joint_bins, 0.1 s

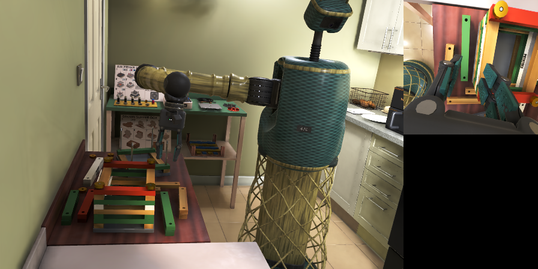R joints 102 74 86 113 88 88 27, 680 -448 213, 18 -1 -98, 20 -98 5, 42. Torso joints 675. Base. Camera 1750 -95 626, -93 -21 -29, -25 97 9

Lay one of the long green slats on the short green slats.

126 122 126 123 128 124 117 97 128 128 128 128
